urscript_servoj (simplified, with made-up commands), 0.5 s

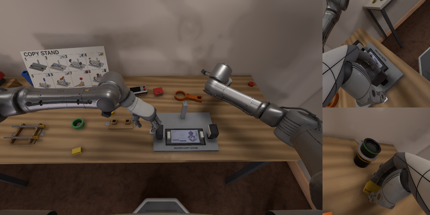R joints 44 40 -54 81 22 -84 94, 739 -336 52, 0 0 -100, 67 -74 0, 18, tips 16 35 134, 25 69 135, 7 69 135, -11 46 60. L joints 56 54 -71 129 81 -53 -20, 453 64 132, 0 1 -100, 19 98 1, 44, tips 14 -21 134, 26 -81 135, 7 -81 135, -11 -43 71. Torso joints 783. Base. Head 0 52. Camera 132 0 675, 62 0 -79, 0 -100 0
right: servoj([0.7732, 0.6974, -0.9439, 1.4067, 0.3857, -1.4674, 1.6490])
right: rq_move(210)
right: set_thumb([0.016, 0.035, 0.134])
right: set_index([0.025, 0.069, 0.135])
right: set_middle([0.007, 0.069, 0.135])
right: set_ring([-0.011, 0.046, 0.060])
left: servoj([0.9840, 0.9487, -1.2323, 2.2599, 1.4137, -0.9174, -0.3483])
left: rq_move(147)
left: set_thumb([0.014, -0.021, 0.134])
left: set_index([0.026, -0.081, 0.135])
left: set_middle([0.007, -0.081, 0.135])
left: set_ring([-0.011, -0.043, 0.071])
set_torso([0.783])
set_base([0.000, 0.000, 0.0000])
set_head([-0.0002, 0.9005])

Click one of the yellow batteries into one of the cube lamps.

right: servoj([0.7071, 0.8681, -0.9254, 1.6984, 0.4413, -1.3435, 1.4090])
right: rq_move(247)
right: set_thumb([0.019, 0.062, 0.123])
right: set_index([0.023, 0.054, 0.130])
right: set_middle([0.006, 0.056, 0.129])
left: servoj([0.9487, 1.1454, -1.1918, 2.2036, 1.8320, -1.0658, -1.0592])
left: rq_move(148)
left: set_index([0.025, -0.081, 0.135])
left: set_middle([0.007, -0.080, 0.135])
left: set_ring([-0.011, -0.043, 0.072])
set_base([0.000, 0.000, -0.0004])
